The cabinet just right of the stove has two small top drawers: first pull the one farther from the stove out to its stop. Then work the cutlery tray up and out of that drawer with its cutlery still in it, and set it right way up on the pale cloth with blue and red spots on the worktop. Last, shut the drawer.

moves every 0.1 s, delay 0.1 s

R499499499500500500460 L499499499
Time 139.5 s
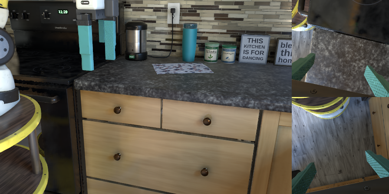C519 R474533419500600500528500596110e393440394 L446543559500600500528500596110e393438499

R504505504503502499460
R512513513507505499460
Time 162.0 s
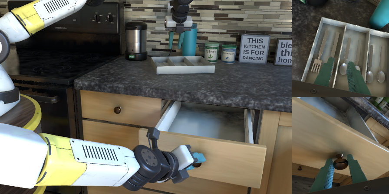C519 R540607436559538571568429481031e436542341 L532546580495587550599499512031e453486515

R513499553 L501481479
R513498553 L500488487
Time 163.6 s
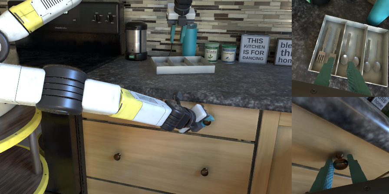C519 R559607502559538571568430481031e453546406 L533541574494587550599500512031e453482512

R498498509
R498498509
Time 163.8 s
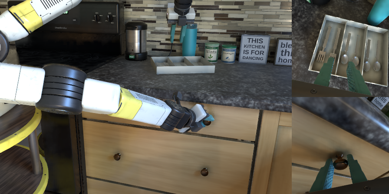C519 R559607502559538571568430481031e453546406 L533541574494587550599500512031e453482512

hold
hold
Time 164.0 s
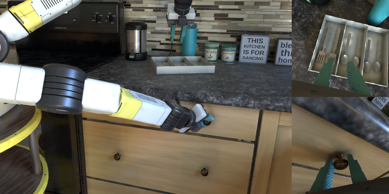C519 R559607502559538571568430481031e453546406 L533541574494587550599500512031e453483512

hold
R498499499500500500500
hold
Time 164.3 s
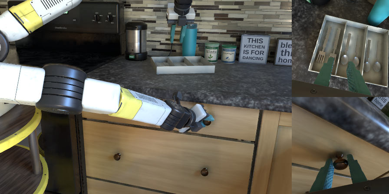C519 R559607502559539571568430481031e453545406 L533542574494587549599500512031e453483512

R498499500
hold
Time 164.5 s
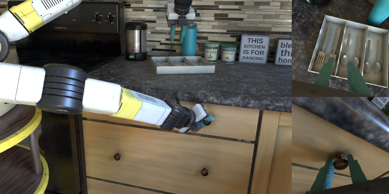C519 R559607502559539571568430481031e453545406 L533541574494587550599500512031e453482512

R498498499 L498499499
L498499500
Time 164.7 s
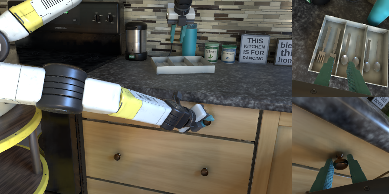C519 R559607502559539571569430481031e453545406 L533541574494587550599500512031e453482512

hold
R498498498 L498498499
R498498498500500500529
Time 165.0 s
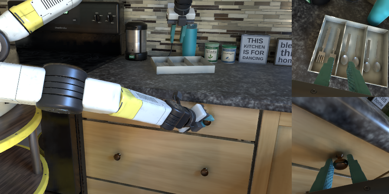C519 R559607502559539571569430481031e453545406 L533541574494587550599500512031e453482512

hold
L498499499
hold
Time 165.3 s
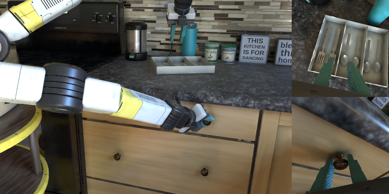C519 R559607502559539571569430481031e453545406 L533541574494587550599500512031e453482512

hold
hold
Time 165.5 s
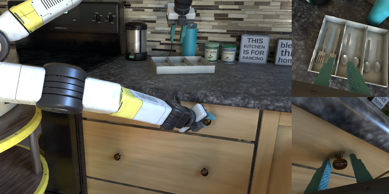C519 R559606501559539571569430481060e453545405 L533541574494587550599500512031e453482512

L498499499
R492496498501499499500
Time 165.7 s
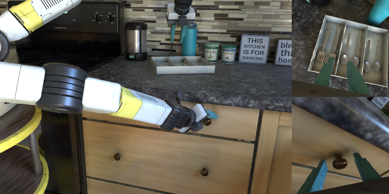C519 R559606502559539571569430481060e453545406 L533541574494587550599500512031e453482512

R486492495
R481488484
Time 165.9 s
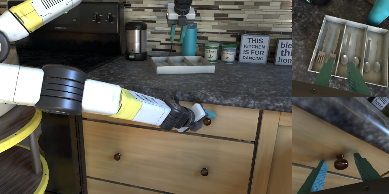C519 R557605501559538571568429481060e453545400 L533541574494587550599500512031e453482512

R476485476
R476484471
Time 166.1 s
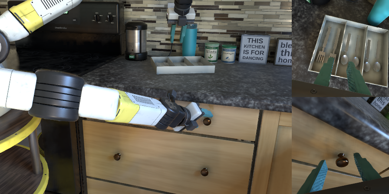C519 R552602496559538571568429481060e453545388 L533541574494587550599500512031e453482512

R476484473
R480487477
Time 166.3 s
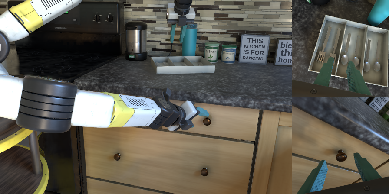C519 R546598488559538571568429481060e452544378 L533541574494587550599500512031e453482512

R484491482
R490494490
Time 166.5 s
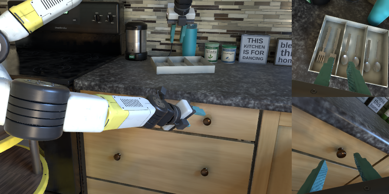C519 R544596486559538571568429481060e450544372 L533541574494587550599500512031e453482512

hold
hold
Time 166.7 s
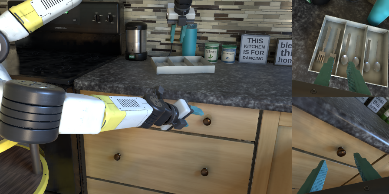C519 R543596485559538571568429481060e450543370 L533541574494587550599500512031e453482512

hold
hold
hold
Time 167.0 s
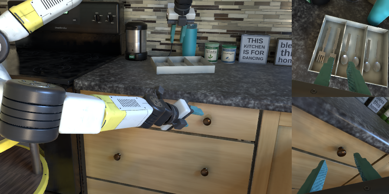C519 R543596485559538571568429481060e450543371 L533541574494587550599500512031e453482512

R498500499
hold
hold
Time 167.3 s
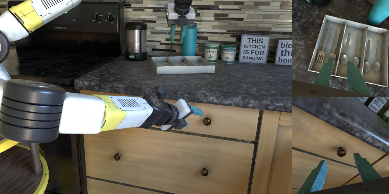C519 R543596485559538571568429481060e450544370 L533541574494587550599500512031e453482512

hold
hold
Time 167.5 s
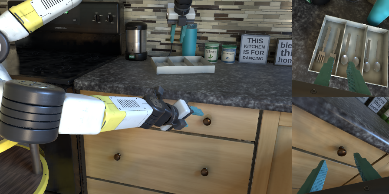C519 R543596485559538571568429481060e450544370 L533541574494587550599500512031e453482512

hold
hold
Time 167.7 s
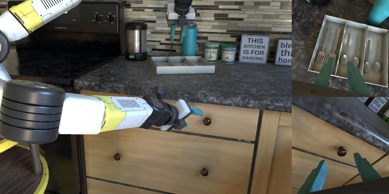C519 R543596485559538571568429481060e450544370 L533541574494587550599500512031e453482512

hold
hold
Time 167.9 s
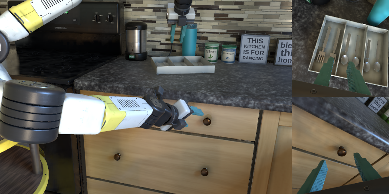C519 R543596485559538571568429481060e450544370 L533541574494587550599500512031e453482512

hold
hold
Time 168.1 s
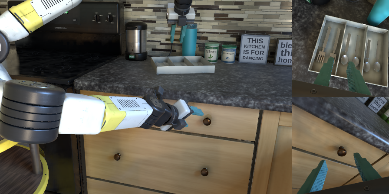C519 R543596485559538571568429481060e450544370 L533541574494587550599500512031e453482512

done
